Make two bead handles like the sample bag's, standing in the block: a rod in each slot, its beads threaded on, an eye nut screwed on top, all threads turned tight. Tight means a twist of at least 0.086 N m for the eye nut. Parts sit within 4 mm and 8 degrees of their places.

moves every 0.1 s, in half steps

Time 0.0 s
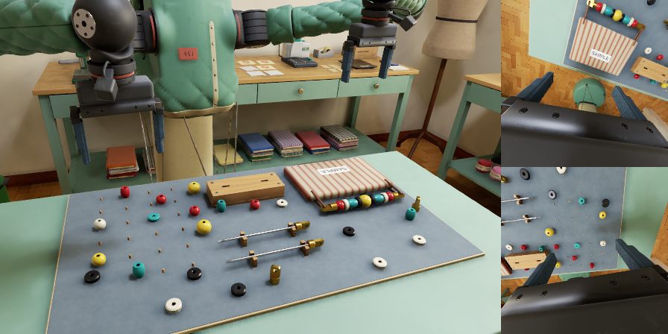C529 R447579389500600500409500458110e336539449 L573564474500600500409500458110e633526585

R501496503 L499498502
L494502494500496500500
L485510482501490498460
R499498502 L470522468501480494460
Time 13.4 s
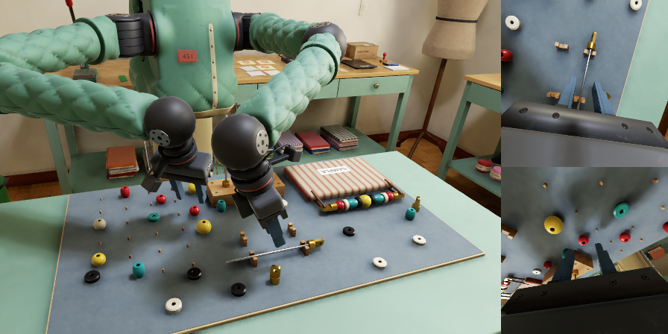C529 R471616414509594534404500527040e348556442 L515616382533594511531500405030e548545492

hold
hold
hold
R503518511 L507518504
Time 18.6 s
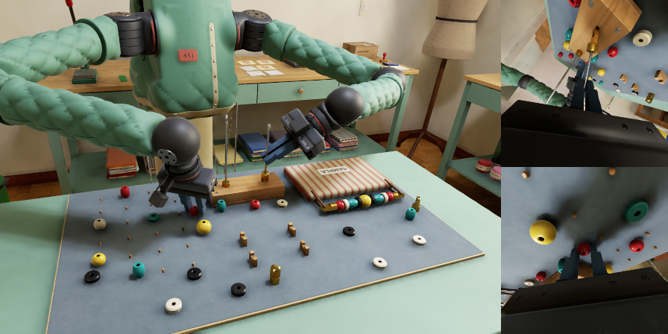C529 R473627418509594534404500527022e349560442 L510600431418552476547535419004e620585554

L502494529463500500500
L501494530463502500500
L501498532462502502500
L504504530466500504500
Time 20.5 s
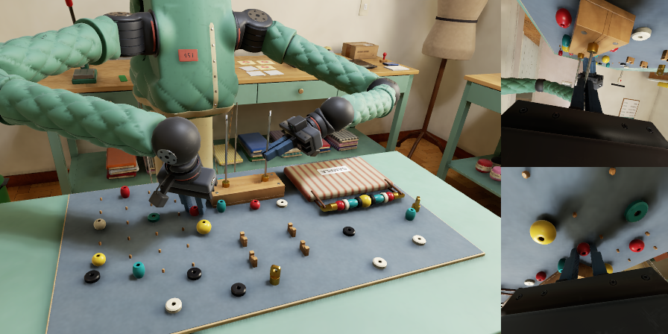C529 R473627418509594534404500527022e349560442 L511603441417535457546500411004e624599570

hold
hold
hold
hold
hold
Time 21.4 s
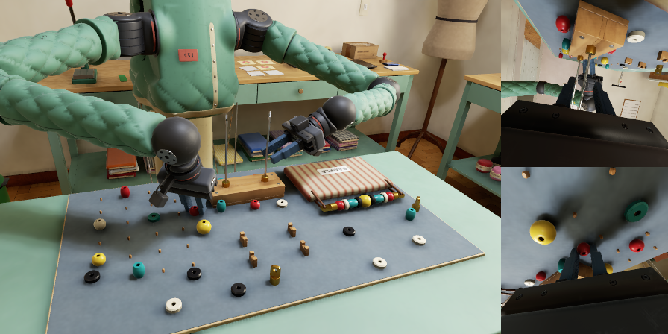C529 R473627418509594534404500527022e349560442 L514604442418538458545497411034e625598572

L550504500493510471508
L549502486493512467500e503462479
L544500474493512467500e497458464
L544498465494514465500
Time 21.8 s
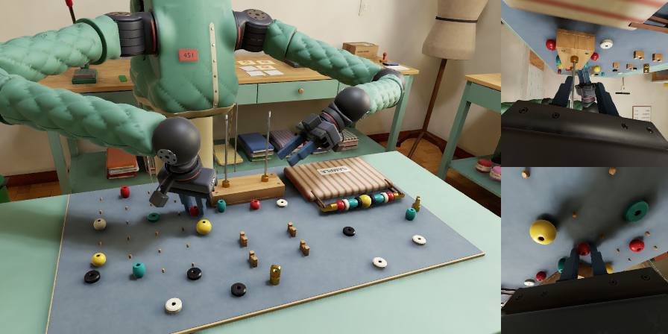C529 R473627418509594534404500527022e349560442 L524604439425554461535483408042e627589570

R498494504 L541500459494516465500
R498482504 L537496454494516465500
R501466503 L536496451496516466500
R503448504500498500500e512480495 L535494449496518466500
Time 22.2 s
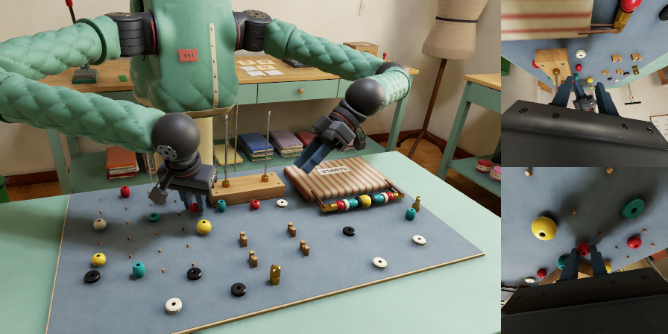C529 R473624418509593534404500527022e349559442 L533605429437570468518473405042e624581560

R502434505500496500500 L534494443498520467500
R503422506500496500500 L534496439498520467500
R504418509500496500500 L534498439499520468500
R509410512500496500500 L535500437499520468500
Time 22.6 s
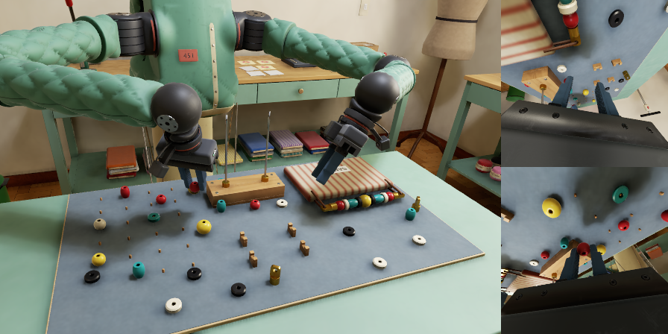C529 R473609419508594534403500524022e349553442 L540605416451584476497470405042e617573546

R512412516500496500500e522466494 L536502435499522468500
R515416518500496500500 L536504435501522469500
R518414521500496500500 L536504435503522470500
R521418523 L538508434505522471500
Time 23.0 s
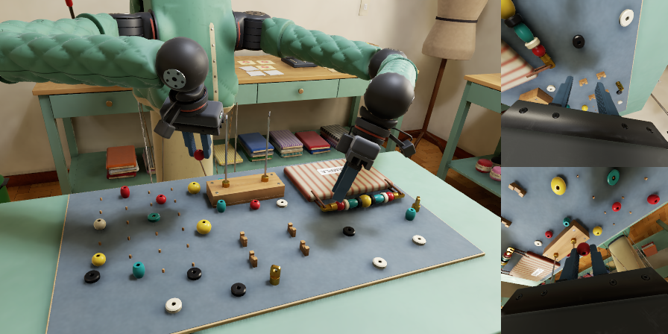C529 R476591422507594535402500521022e351545442 L548606402468593484474475407042e607565531

R526418528500498500500 L541512434505524471500
R530424532500496500500e539466492 L542518436504524472500
R534426537500496500500e542470491 L544522440506524473500
R539436542e544476490 L549526445508524473500
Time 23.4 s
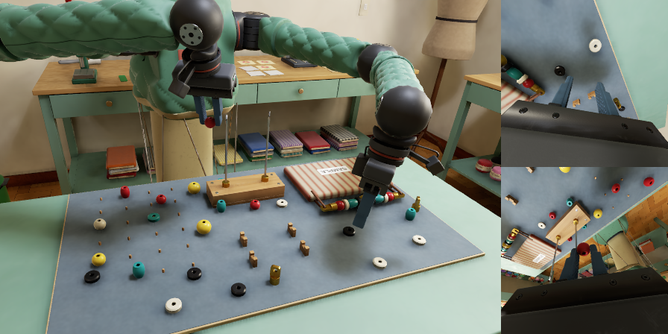C529 R482575428507594535402500519022e357538441 L557610387485599493454487412042e592560516

R536452543500498500500 L545528452507524474500
R530472537500496500500 L536526467506518481500
R523486529 L527518480503512486500
R515494518 L516510493502506492500
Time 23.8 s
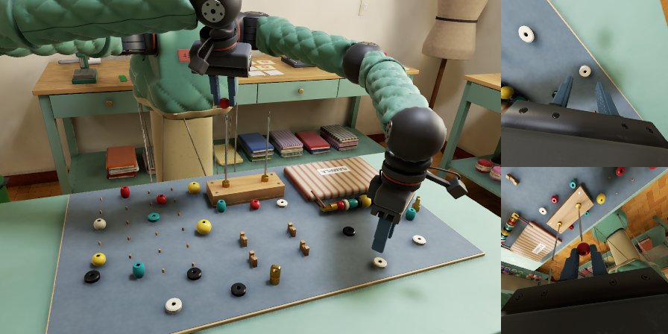C529 R488569435506594535401500517022e362534440 L565616379498600500441499419042e579558507

R507496508 L504502500
hold
hold
R501510503 L501520503
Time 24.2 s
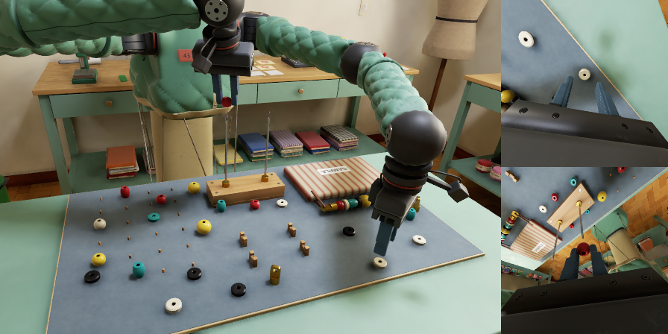C529 R489569436506594535401500517022e363534440 L565617379500600500440500420042e578558506

R501522503 L502540501
R501526503 L502546501
R499520502 L501536503
R501510503 L500524504
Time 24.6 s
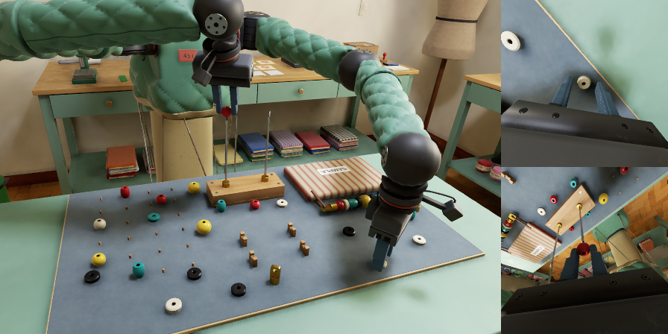C529 R489574436506593535401500517022e362537440 L565626378500600500441500420042e577562506

L500512504498500499480
L500504504
L500502504
R501498503 L501500503500500500497
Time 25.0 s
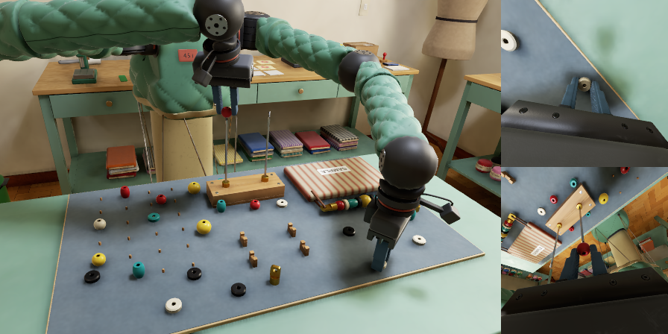C529 R489574436506594535401500517022e362537440 L565627379500600500441500420024e578563506

hold
hold
L500500504500500500496
L500500504500500500508
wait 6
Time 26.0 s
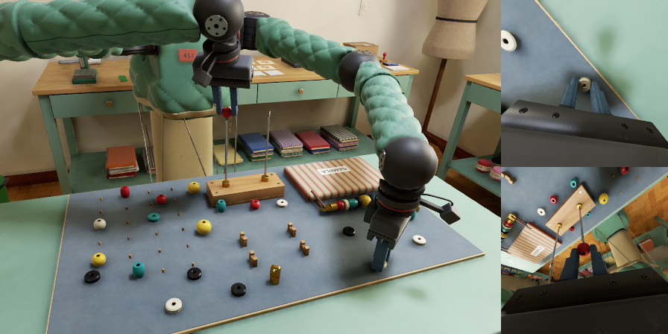C529 R489574436506594535401500517022e362537440 L565627378500600500440500420024e577563506

R500530504e509514496
R500564504
R501570503
R503554504500500500515
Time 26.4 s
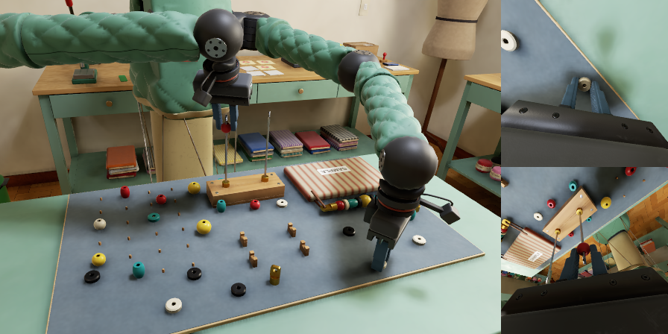C529 R489585436506593535401500517022e361541439 L565627378500600500440500420024e577563506

R503530504
hold
hold
R500498500 L500496504
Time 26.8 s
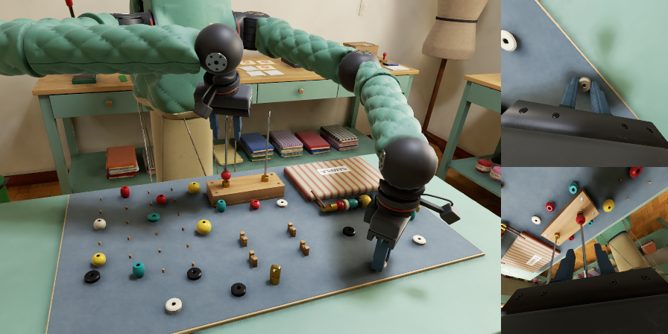C529 R489589436506593535401500517037e361543439 L565627379500600500440500420024e577563506

R499500490497500501500 L497480505500502500500
R495504477496498500500 L492458510500504500500
R491508463493498501500 L475436521499506502500
R488512452490498501500 L455422532499510502500
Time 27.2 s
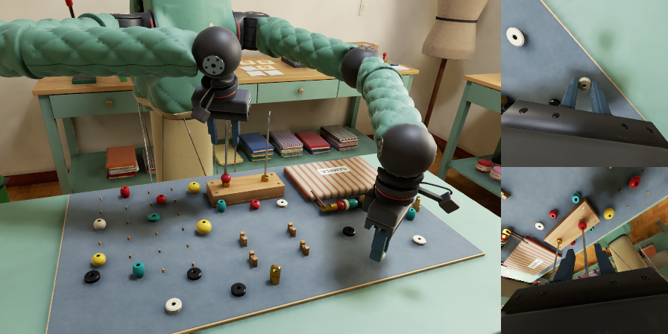C529 R488591431506594532401500516037e361544439 L563620380500600500438500421024e580560507

R484514441490498501500e511504497 L438422541500512500500
R478518433488496500500 L431424547502512501500
R471520427487496502500 L427430549502512501500
R467520432487498502500 L426434551502512501500
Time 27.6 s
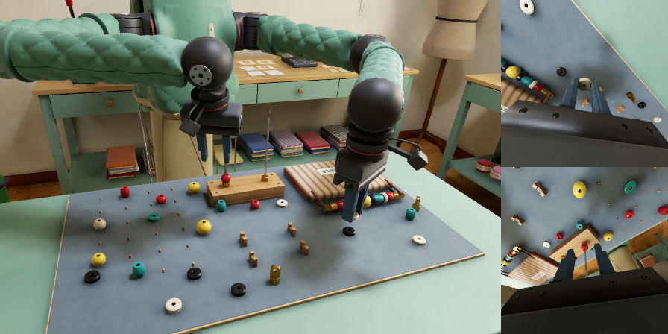C529 R483595416504597525401501514037e359544440 L548605389500600499432500427024e586552512

R465520435488498500500 L424436554502512501500e502474505
R460520435488498500500 L421436557499512502500
R459520437488498500500 L421438557500512500500
R457522437489498503500 L422442560502512501500
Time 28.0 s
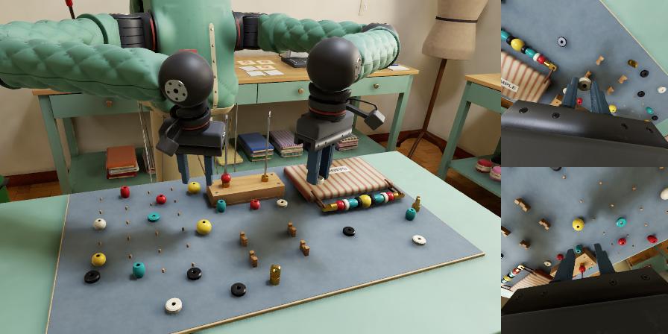C529 R475600402503598517401501512037e355546441 L532592400500600499425500434024e589545514

R455524441489496503500e495510502 L422444560502512501500
R456524444490496501500e492510502 L423446558502512501500
R455526441490498501500e498514499 L419448560502512501500
R458526443490498501500 L421448561500512500500
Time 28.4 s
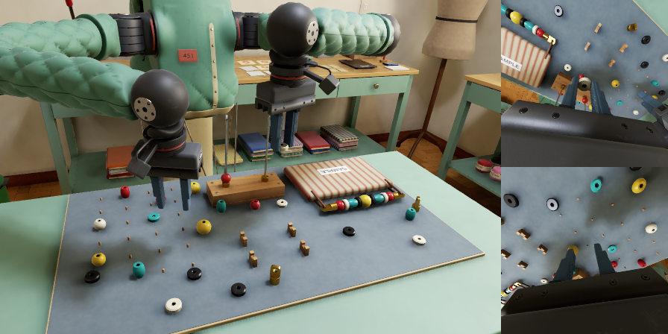C529 R466605390502599512400501510037e352547442 L517582411500600500420500440024e589539515

R458528443490498501500 L421454564499512502500
R458528443490498501500 L420456566501510503500
R466524449490498501500 L425462566502508501500
R471522452490498501500 L429466566502508501500
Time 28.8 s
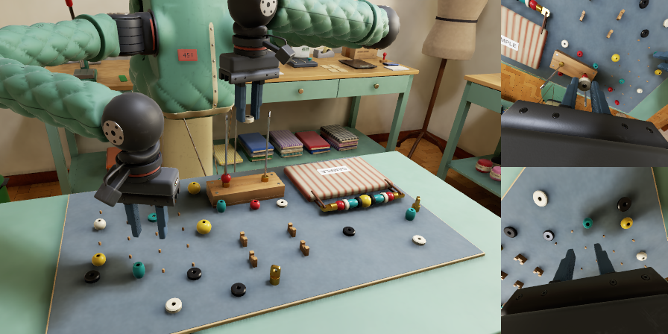C529 R457612377501600505400501508037e349550442 L500573424500600499416500446024e587535514

R479516463492498502500 L445476554500506500500
R485510473495498502500 L461486542500504500500
R495504488 L479494525
hold
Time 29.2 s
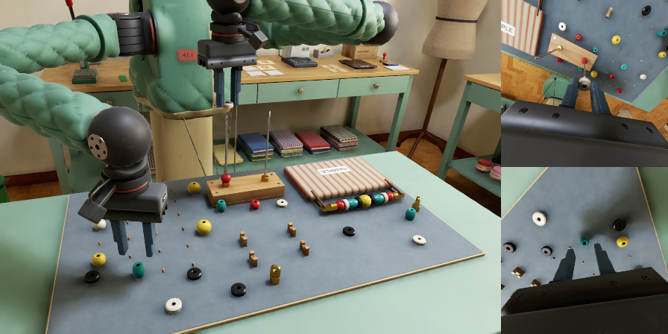C529 R453616370500600501400500507037e349551442 L489569434500600499414500449024e585533514

hold
hold
L501496503
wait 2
L503496504
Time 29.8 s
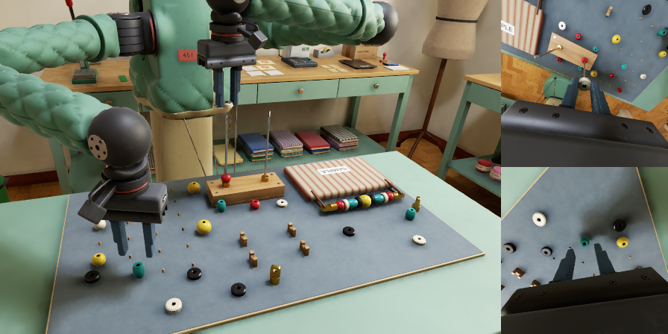C529 R453616370500600500400500507037e349551442 L489569434500600500414500449024e585533514

hold
hold
hold
R499518502 L501510503
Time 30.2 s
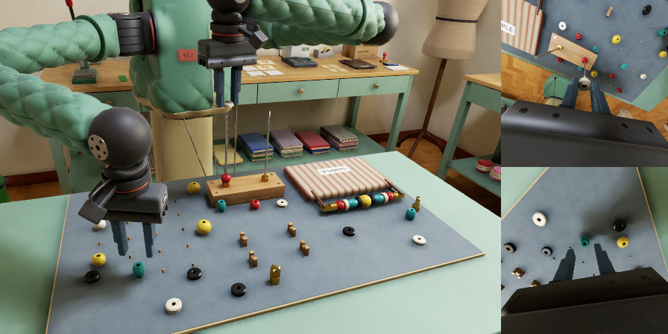C529 R453616370500600500400500507037e349551442 L489569434500600500414500449024e586533514

R500538500 L499522502
R500544500 L499526502
R502534501e516518495 L501520503
R500524504e517514494 L503510504
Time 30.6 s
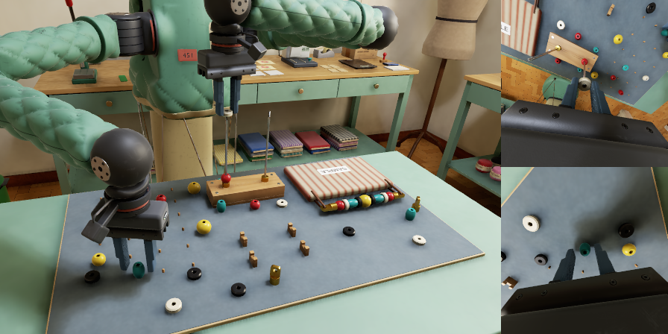C529 R453625369500600501400500507037e350555442 L489575434500600500414500449024e586536513

R500510504498500499480e517510494
R500504504 L500496504
R501500503
hold
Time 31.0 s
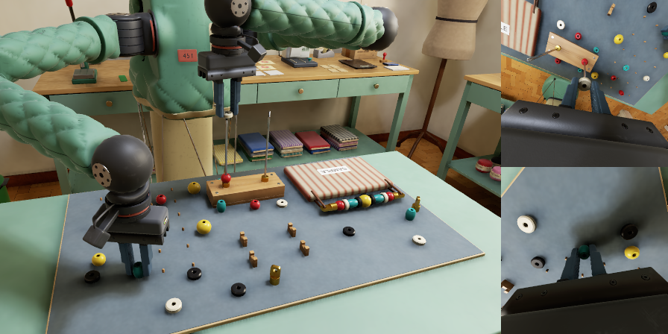C529 R453627369501600500400501507019e349555442 L489575434500600500414500449024e586536514

hold
hold
hold
L501530503
L501560503e498538492
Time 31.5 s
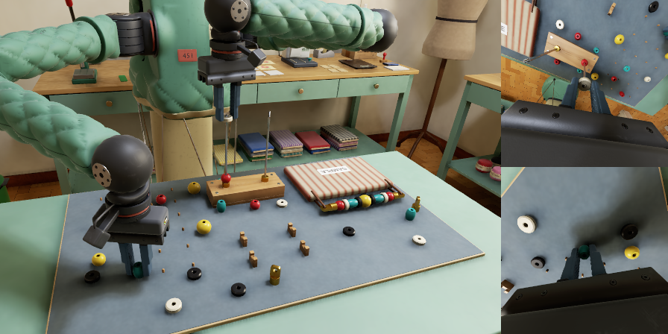C529 R453627369501600500400501507019e349555442 L489579434500600500414500449024e586538513

L501566503e498540492
L502550501500500500515e498530495
L501526503
L500506504
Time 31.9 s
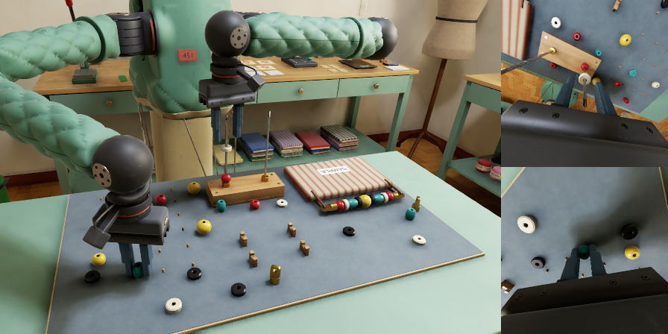C529 R453627369501600500400501507019e349555442 L489589434500600500414500449039e587542513

hold
R501496503 L502498501
R502480505 L508498493499498502500
R504460509499498502500 L517498482499496502500
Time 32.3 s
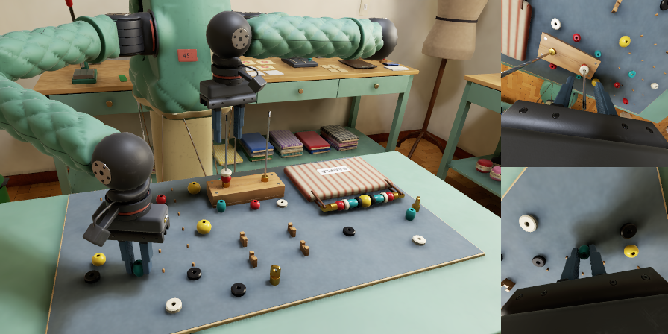C529 R453625370500600500400500507019e349554442 L490589432500600500414500449039e587543513

R514438524499492502500 L531500473500492500500
R525424541500484500500 L543504467500488500500
R533418557500480500500 L557510467500486500500
R537420566500480500500 L567516469500486500500
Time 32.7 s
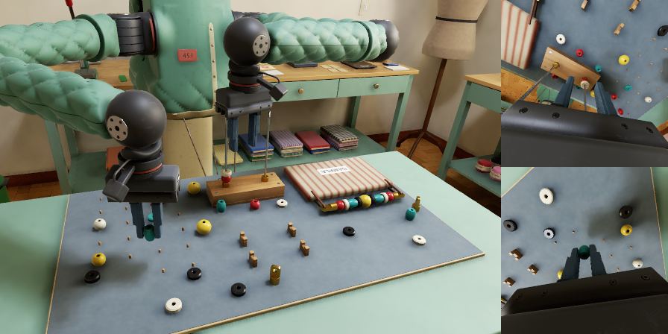C529 R458610379500600499400500495019e348549443 L500591425500600500419500441039e589544514

R539426570500480500500 L573518472498486499500
R539430574502478501500 L574518477498484499500
R541430575502478501500e521472495 L575518480500484500500
R539432574500478500500 L574518481500486500500
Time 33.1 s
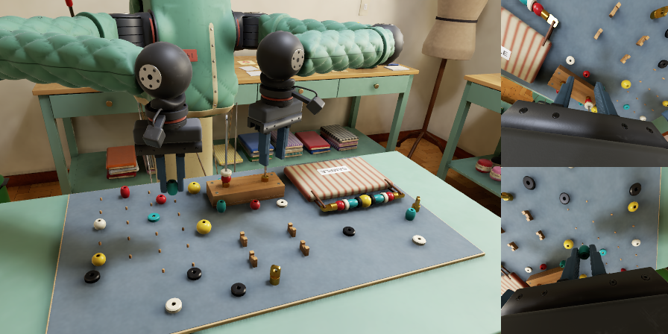C529 R467595394500600499402500479019e349543443 L516596420500600500426500433039e594547519

R540434577500478500500 L572518480500486500500
R539438578502478501500 L575516480498486499500
R542438578502480501500 L576516478498486499500
R543440580502480501500 L573514479500486500500
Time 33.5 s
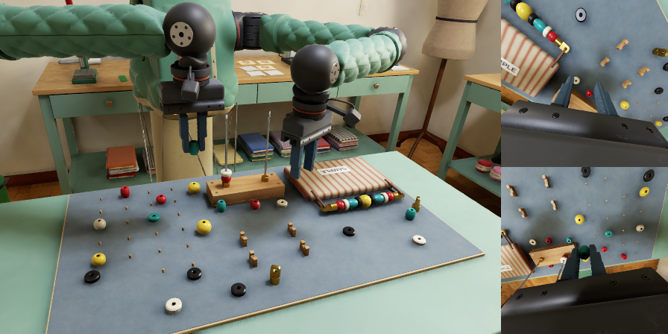C529 R475582410500600500407500464019e352537443 L531600415500600500433500425039e598549522

R544442581501480498500 L563512480500486500500
R543444580501482498500e539478492 L554508481498488499500
R543450580500484500500e543474492 L543506485498492499500
R543458576500486500500e546478491 L534504489500494500500
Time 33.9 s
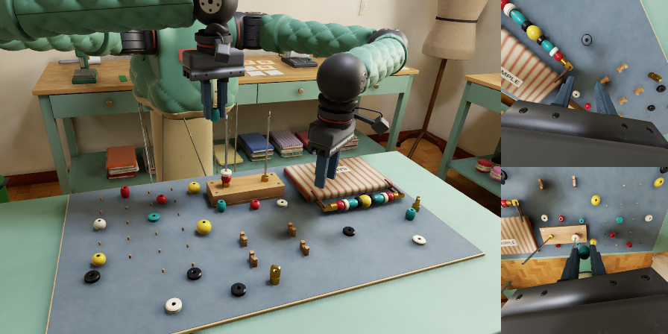C529 R484572427500600500412500452019e358531442 L542602411500600500439500420039e600551524

R536468563500490500500 L521502495
R526480544
R514490524
hold
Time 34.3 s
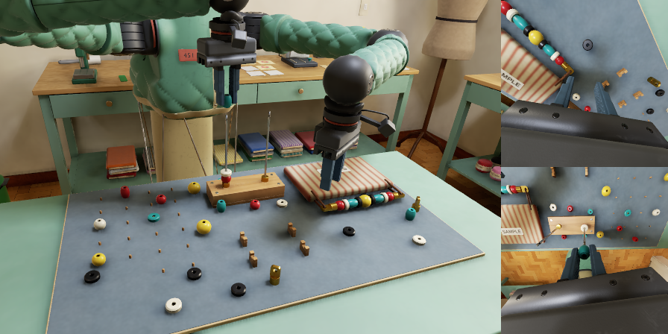C529 R489569434500600500414500450019e363528441 L544602410500600500440500420039e600551524

hold
hold
R501508503
R502522505
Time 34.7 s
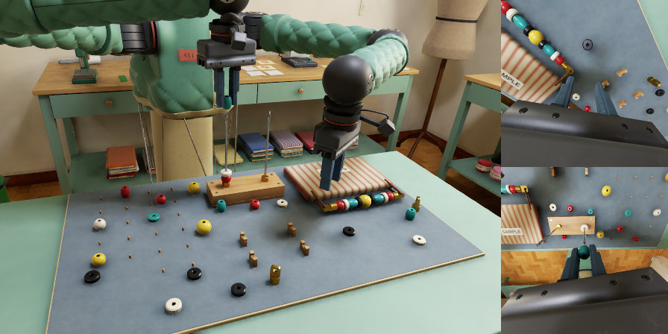C529 R489570434500600500414500450019e363528441 L544602410500600500440500420039e600551524

R500530504
R501532503
R501550503
R501564503e507534492
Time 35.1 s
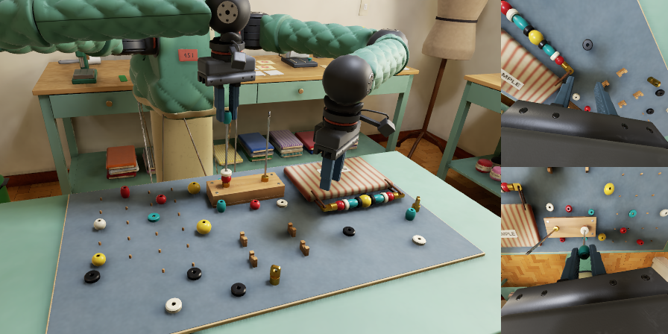C529 R489580434500600500414500450019e363533440 L544602410500600500440500420039e600551524

R501568503e504534493
R501554503500498500515
R501530503
R501508503500500500500
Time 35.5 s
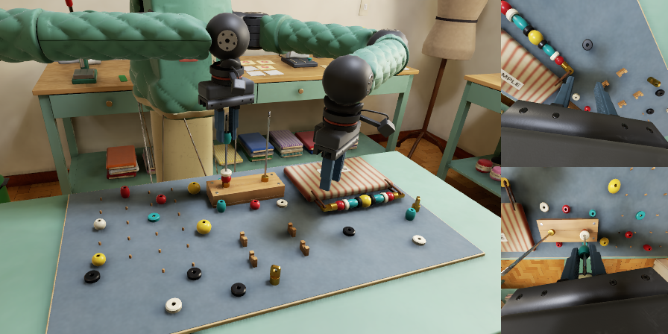C529 R489590434500600500414500449029e362537440 L544603410500600500440500420039e600551524

hold
hold
hold
R506496485500504500500
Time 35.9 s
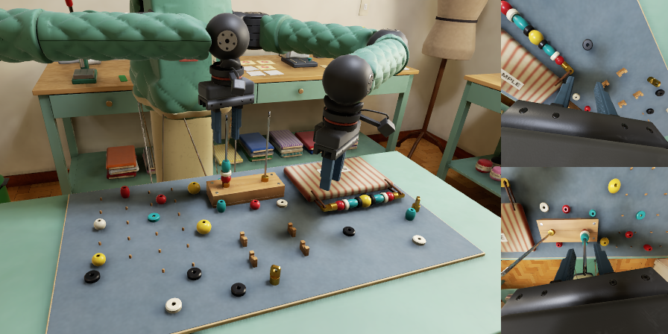C529 R489590434500600500414500449034e362538440 L544602410500600500440500420039e600551524

R510498465500506500508
R505504441500510500500
R495510422500516500500 L499498502
R476518416500518500500e498514499 L490500506502504501500
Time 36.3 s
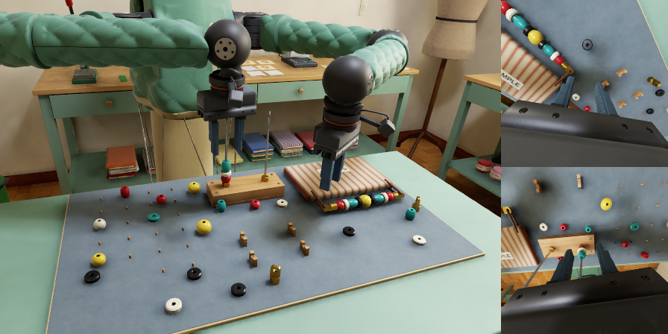C529 R489592420500600501409500458042e364539439 L544603410500600500440500420039e600551524

R456526419499520502500 L481504510504510502500
R439528423497520501500 L470508513507514504500
R432530428498520499500 L460510515511518504500
R427532437498520499500 L454516518513522505500
